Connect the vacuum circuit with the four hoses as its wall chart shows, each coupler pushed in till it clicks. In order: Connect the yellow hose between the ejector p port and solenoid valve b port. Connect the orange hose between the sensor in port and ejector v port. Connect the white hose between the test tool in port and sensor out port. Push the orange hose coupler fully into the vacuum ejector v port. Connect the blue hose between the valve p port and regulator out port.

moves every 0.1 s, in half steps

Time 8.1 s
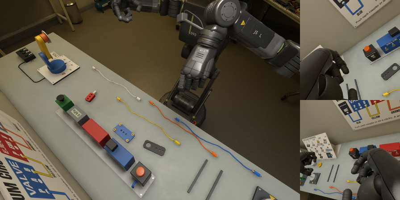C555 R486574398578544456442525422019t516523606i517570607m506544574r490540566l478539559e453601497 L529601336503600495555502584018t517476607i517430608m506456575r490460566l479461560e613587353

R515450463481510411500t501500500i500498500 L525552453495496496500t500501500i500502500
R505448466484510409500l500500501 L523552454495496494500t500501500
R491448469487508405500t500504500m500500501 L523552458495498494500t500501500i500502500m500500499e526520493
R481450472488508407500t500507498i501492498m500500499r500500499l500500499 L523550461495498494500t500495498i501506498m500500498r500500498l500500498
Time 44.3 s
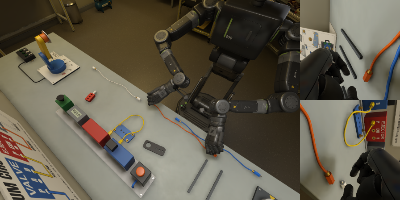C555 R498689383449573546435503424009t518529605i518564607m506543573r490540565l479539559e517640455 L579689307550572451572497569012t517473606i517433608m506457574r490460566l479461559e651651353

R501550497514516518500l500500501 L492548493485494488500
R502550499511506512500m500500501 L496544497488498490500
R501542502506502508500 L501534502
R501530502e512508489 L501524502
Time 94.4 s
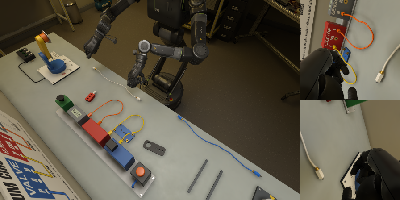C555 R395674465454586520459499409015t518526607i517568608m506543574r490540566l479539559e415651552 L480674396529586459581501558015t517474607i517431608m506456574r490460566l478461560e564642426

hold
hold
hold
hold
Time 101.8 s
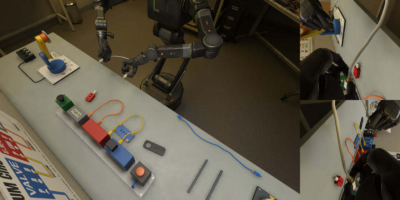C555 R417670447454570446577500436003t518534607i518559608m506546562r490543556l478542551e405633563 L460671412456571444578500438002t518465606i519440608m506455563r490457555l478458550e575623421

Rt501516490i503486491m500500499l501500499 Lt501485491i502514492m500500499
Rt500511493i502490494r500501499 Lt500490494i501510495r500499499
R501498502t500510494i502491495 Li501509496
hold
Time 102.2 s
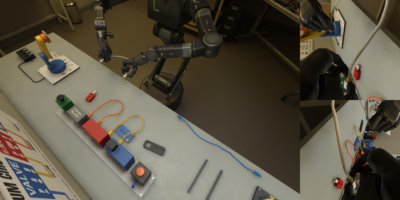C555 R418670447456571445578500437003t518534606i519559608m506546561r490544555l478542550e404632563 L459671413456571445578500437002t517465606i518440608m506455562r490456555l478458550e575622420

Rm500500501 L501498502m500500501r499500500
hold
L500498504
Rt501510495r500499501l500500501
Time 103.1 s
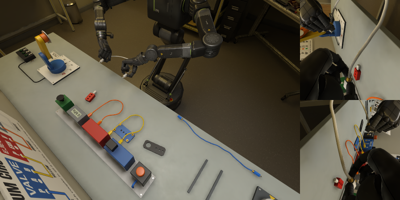C555 R417670447456571445578500437003t517534606i519559608m506546562r490543556l478542551e404632562 L459670413456571445578500437002t517465606i518440608m506455563r489456555l478458550e574622420

B529500501
R495504494500500500500 B539501501
B548501502
B554501501
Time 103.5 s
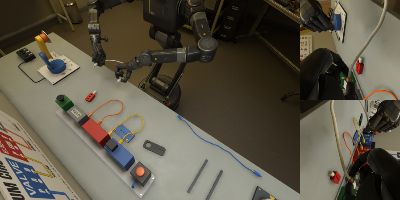C555 R408671434456571445578500437003t517534606i519559608m506546562r490543556l478542551e395632550 L450671401456571445578500437002t517465606i518440608m506455563r489456555l478458550e565622408

R502498499 B557500502
B556501501
B554501502
B548501501
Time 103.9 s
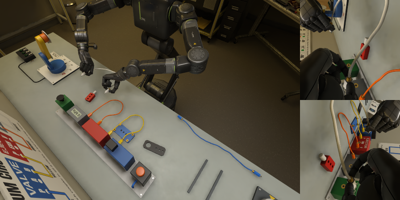C555 R395671417456571445578500437003t517534606i519559608m506546562r490543556l478542551e380632531 L437671383456571445578500438002t517465606i518440608m506455563r489456555l478458550e551622390

B540500501
B530500501
B518500501
hold
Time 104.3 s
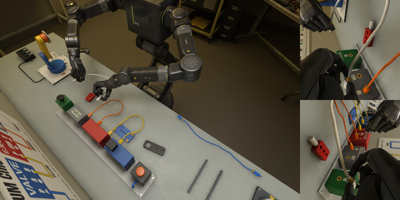C555 R385671404456571445578500438003t517534606i519559608m506546562r490543556l478542551e371632521 L427671370456571445579500438002t517465606i518440608m506455563r489456555l478458550e544622380

hold
hold
Rt503510495
hold
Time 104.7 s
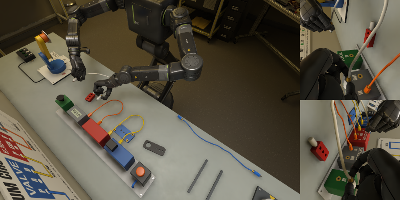C555 R386670405456570444578500438003t517534606i519559608m506546562r490543556l478542551e371632520 L428670371456571444578500438002t517465606i518440608m506455563r489456555l478458550e543622380

hold
R500498500
hold
Lt502491495i502509495r500500501
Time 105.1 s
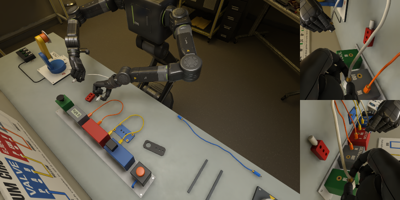C555 R386671404456571445578500438003t519534606i519559608m506546562r490543556l478542551e371632520 L428671371456571444578500438002t517465606i518440608m506455563r489456555l478458550e543622380

hold
hold
hold
R506512490 L509502495
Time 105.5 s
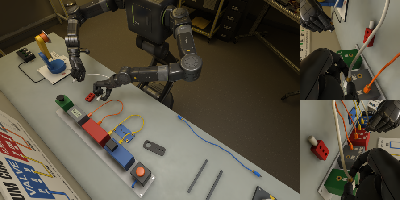C555 R386671404456571444578500438003t519534606i519559608m506546562r490543556l478542551e371632520 L428671371456571444579500438002t518465606i519440608m506455563r490456556l478458550e543622380

R511526478498500501500t501511494i501490494 L519508488t501489494i501510495
R518548461496498502500 L525514483500502500500
R520562451496498505500 L527514482
R520570442496498505500 L523512484
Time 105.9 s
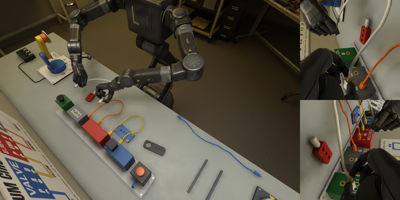C555 R388679397456569443579500438003t519534606i519559608m506546562r490543556l478542551e374637514 L431673368456571445578500437002t518465606i518440608m506455563r490456556l478458550e546622380

R514566441496498505500t501514493i502487493 L517508489
R502546443t501516491i503485491 L509504495
R489526452t501519489i503483489
R479508464t501521487i504482488
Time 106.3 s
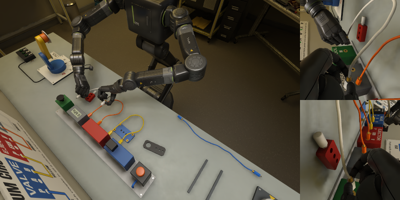C555 R389689386455567441579500439003t519534607i518559608m506546562r490543556l478542551e379642503 L434674366456571445578500437002t518465606i518440608m506455563r490456556l478458550e548622380

R481502476t502523485i505480486
R489498488t501519488i503483488r500501499
R495496496t501515492i503486492m500500499r500501498l500500499
Rt500511494i502490494r500501499
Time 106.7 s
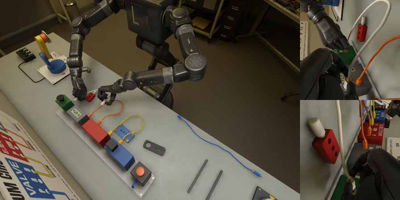C555 R386689383455567441579500439003t519534607i518559608m506546562r490544555l478542551e380641500 L434674366456571445578500437002t518465606i518440608m506455563r490456556l478458550e548622380

hold
hold
hold
hold
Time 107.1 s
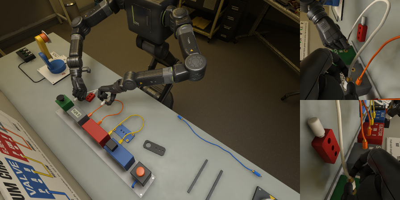C555 R386689383455567441579500439003t519534607i519559608m506546561r490544555l477542550e380641500 L434674366456571445578500437002t518465606i518440608m506455563r490456556l478458550e548622380

R500498504
hold
hold
hold
R500496500502500499500
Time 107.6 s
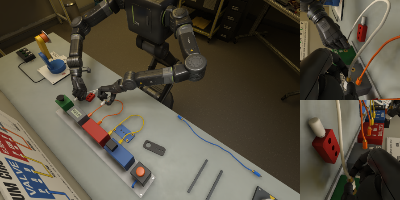C555 R386689383455567441579500439003t519534607i519559608m506546561r490544555l477542550e380641500 L434674366456571445578500437002t518465606i518440608m506455563r490456556l478458550e548622380

R498496496
R496496493
R495498494
R493498495
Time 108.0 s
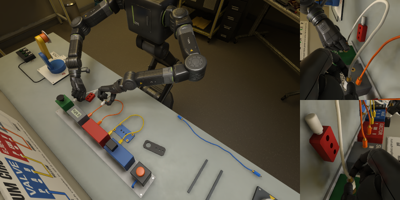C555 R385689381455568442579500439003t519534607i519559608m506546561r490544555l477542550e380640499 L434674366456571445578500437002t518465606i518440608m506455563r490456556l478458550e548622380

R491498496
R492496497498500501500
R492496497495500503500
R492496497493500504500t500513493i502488493m500500501r500499501l501500501
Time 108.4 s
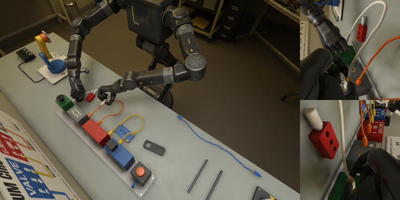C555 R384689380455567441580500439003t519534606i519559608m506546561r490544555l477542550e381640498 L434674366456571445578500437002t518465606i518440608m506455563r490456556l478458550e548622380

R492496497493500504500t500515491i502486492
R489494497t501517490i503484491
R489494497t501519488i502482488
R491496496t502521487i502480487
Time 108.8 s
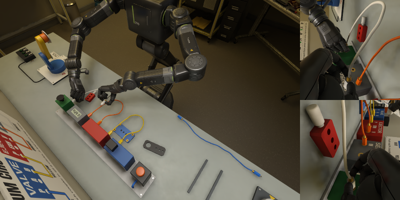C555 R383689380454565439580500440003t519534606i519559608m506546562r490543556l478542551e381641498 L434674366456571445578500437002t518465606i518440608m506455563r490456556l478458550e548622380

R489494497499502503500t502523485i504478485
hold
L499498503500502500500
hold
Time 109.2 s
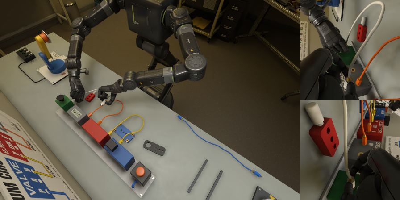C555 R383689380454565439580500439003t519535606i519559608m506546562r490543556l478542551e381641498 L434674366456571445578500437002t518465606i518440608m506455563r490456556l478458550e548622380

hold
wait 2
R490498498
R487500496
R484498495
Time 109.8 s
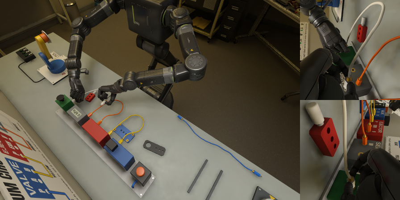C555 R383689380454565439580500440003t519535606i519559608m506546562r490543556l478542551e381641498 L434674366455571445577500437002t518465606i518440608m506455563r490456556l478458550e548622380

R481498494
R480498492
R479498490
R478496491
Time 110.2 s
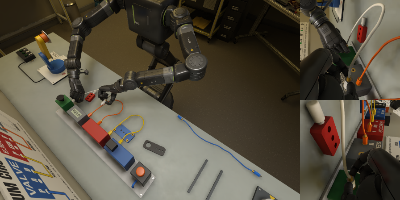C555 R383689379454565439580500440003t519535606i519559608m506546562r490543556l478542551e381641497 L434674366455571445577500437002t518465606i518440608m506455563r490456556l478458550e548622380

R479494490
R479494490
hold
R483496498i504477483
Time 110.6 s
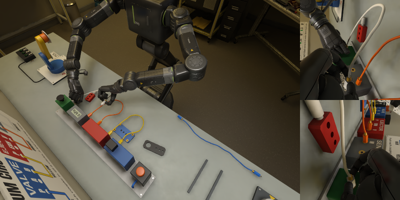C555 R382689378454565439580500440002t519535605i519560609m506546562r490543556l478542551e382641496 L434674366455571445577500437002t518465606i518440608m506455563r490456556l478458550e548622380

hold
hold
hold
R488498499
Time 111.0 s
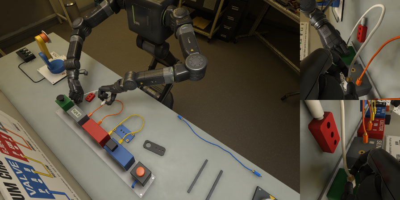C555 R382689378454565439580500440002t519535605i519560609m506546562r490543556l478542551e382641496 L434674366455571445577500437002t518465606i518440608m506455563r490456556l478458550e548622380

R496498502e496494502
R500500504e496494502
R505502504
hold
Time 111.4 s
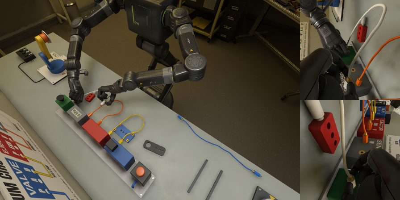C555 R382689378453564439579500439002t519535606i519560609m506546562r490543556l478542551e381640497 L433674366455571445577500437002t518465606i518440608m506455563r490456556l478458550e548622380

hold
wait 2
R503500505t502517490i504482487 L499498503
Rt500506497i501493496 L497500504
Rt500499500i500501500 L496500505
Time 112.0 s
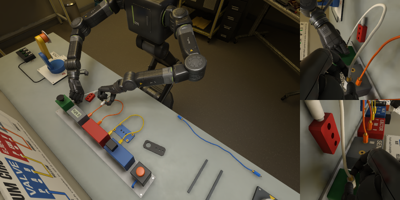C555 R382690378453564439579500439003t518535606i518559609m506546562r490543556l478542551e381640497 L433675366455571445577500437002t518465606i518440608m506455563r490456556l478458550e548622380

Rt500498500 L496500505
R502498504i500502500 L496500505
Rt501497500i500502500 L496502505
Rt500494501i499506499m500499502r500499501l500499501
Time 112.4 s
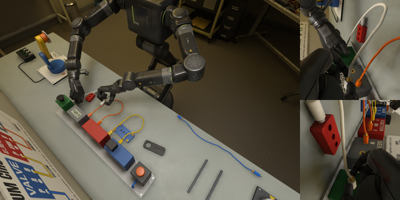C555 R382690379453564440579500439007t519532606i518562609m506546562r490543556l478542551e381640497 L432675366455571445577500437002t518465606i518440608m506455563r490456556l478458550e547622380

R501492502t499492501i499508499m500498506r500500503l500500503 L497500504t500489494
R505476504i499506499m500498507r500499504l500499504 L496500505
R505456513m500499507r500498507l501498506 L494502505
R501442538501500497500m500500506 L489504506
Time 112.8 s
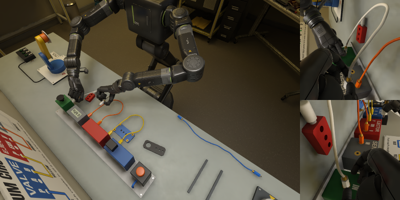C555 R383685380453564439579500439016t517525607i517569608m506543571r490541562l478540557e380639498 L431676367455571445577500437002t517465606i518440608m506455563r490456556l478458550e546623380

R496440565503502496500i500499500r500499504l500500502 L480510510498502501500
R487454588504502495500r500500502l500500502 L456526519498504501500
R482468600506502495500m500500501r500500502 L432542529498506501500
R477478604506502495500 L416552530498506501500
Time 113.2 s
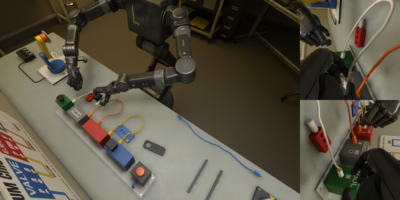C555 R380677396454567442579500438016t517525607i517568608m506543574r490540566l478540559e374635512 L422682370453570446576500435002t517465606i518440608m506455563r490456556l478458550e538626380

R479480603506502495500l501499501 L414552525496506502500t501488493i502512493l500501501
R484484587506502495500 L427538507499504503500t501486492i503514492
R489488566 L443524489t502483490i504516490
R496494536504502498500 L462508475t502481488i504518488e449490506
